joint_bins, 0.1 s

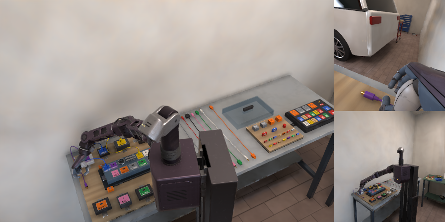R joints 44 54 -63 46 135 -59 -50, 492 -336 46, -21 52 -83, 93 38 0, 8, tips 14 25 91, 15 54 92, 6 36 63, -8 34 56, -18 33 49. Torso joints 770. Base. Camera 87 679 1311, -4 -75 -65, -99 10 -6

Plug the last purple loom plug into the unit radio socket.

125 125 129 126 128 129 125 26 128 128 128 128 128 128 128 128 128 128 128 128 128 128 128 128 128 128 128
